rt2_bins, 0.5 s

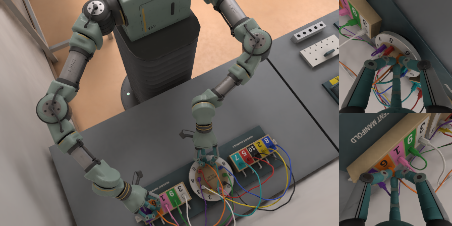R 712 -351 899, 65 38 -66, 57 33 75, 7, tips 0 -17 146, 9 1 143, -8 1 144. L 653 -99 899, 67 -25 -70, -66 23 -72, 7, tips 0 17 147, 10 -1 143, -8 -1 143. Base. Camera 716 -299 1868, -30 17 -94, 48 88 0

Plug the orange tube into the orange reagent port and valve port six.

0 128 128 128 128 128 128 165 128 121 128 140 134 132 108 141 132 128 128 128 128 128 128 164 128 135 128 140 121 132 107 115 132 128 128 128
